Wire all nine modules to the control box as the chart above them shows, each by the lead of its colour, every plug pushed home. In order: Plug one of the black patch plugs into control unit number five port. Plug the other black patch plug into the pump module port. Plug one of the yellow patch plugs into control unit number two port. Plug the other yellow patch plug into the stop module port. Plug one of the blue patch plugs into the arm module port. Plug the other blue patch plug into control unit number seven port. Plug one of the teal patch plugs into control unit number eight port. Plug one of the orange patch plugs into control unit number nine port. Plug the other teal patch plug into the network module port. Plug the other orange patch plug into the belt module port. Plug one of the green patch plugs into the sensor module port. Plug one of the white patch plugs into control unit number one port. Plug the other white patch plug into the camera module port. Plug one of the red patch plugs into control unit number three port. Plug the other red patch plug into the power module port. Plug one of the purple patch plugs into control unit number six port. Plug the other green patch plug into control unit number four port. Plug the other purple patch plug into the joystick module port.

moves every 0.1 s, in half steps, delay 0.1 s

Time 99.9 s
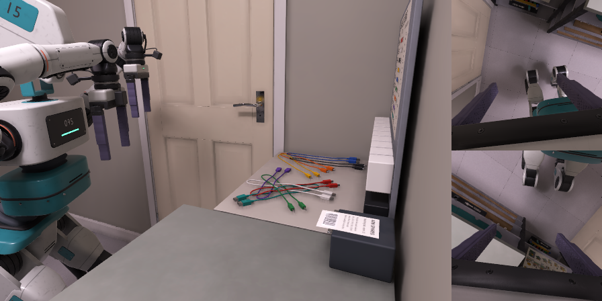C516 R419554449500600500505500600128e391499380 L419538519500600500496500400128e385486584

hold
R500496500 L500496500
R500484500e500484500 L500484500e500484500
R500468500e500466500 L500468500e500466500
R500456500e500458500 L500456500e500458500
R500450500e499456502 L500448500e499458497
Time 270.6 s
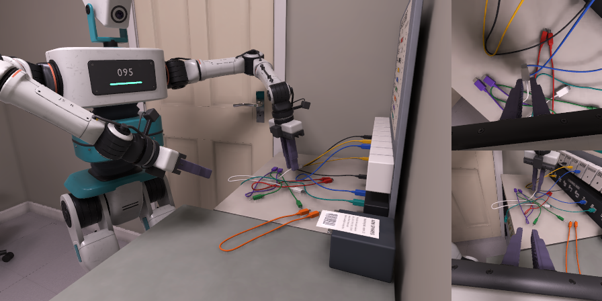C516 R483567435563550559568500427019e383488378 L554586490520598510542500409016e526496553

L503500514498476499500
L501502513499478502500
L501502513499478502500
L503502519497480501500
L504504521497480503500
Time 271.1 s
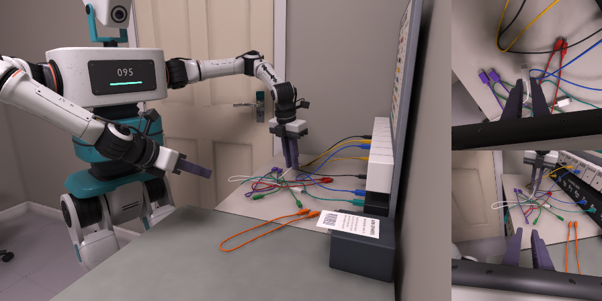C516 R483567435563550559568500427019e383487378 L554586494516598512561500421016e526497554

L503506523496480505500
L503508525496480505500
L503508525497480503500
L503506525497480503500
L503506525497480503500
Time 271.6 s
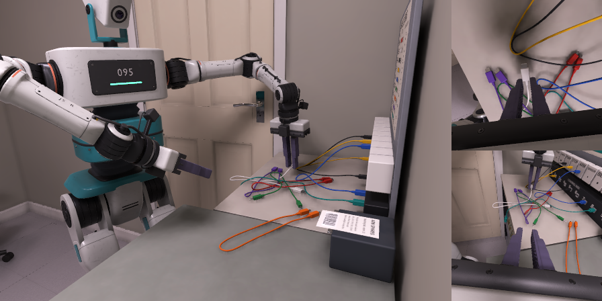C516 R483567435563550559568500427019e383488378 L555588501510599511577500436016e524499561

L503508525496482505500
L503508523496482505500
L502506520497484503500
L502502512
L501500503500498500500
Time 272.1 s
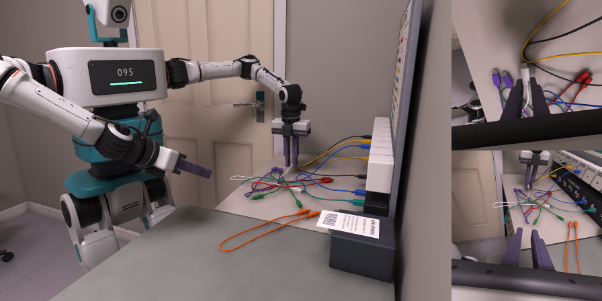C516 R483567435563550559568500427019e383488378 L556590507505599509585500448016e522500565

hold
hold
L494512504500498500500e499498502
L490522509500496500500e498500506
L490524509498496499500e498504506
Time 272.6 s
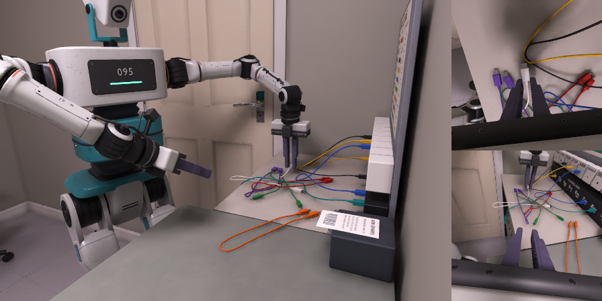C516 R483567435563550559568500427019e383487378 L555592507505599509586500449016e522500565

L492522508500496500500
L497516503
L499510502500500500510
L500504500500500500507
hold
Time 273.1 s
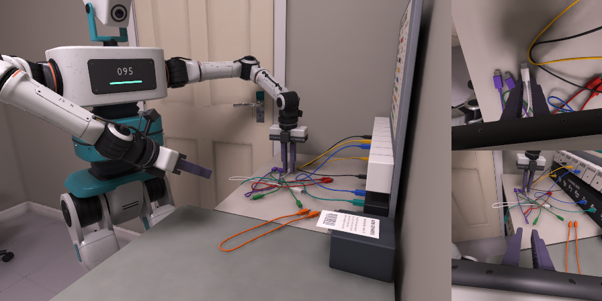C516 R483567435563550559568500427019e383487378 L554596508505599509587500451016e522501566

hold
hold
hold
L500496500
L498482499497500501500
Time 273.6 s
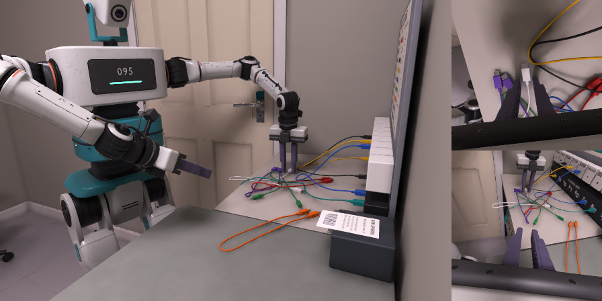C516 R483567435563550559568500427019e383487378 L554596508505599510587500451025e522501566

L496466498
L490468498496494500500
L483480499495488502500
L474490500491480505500
L468496498491476505500
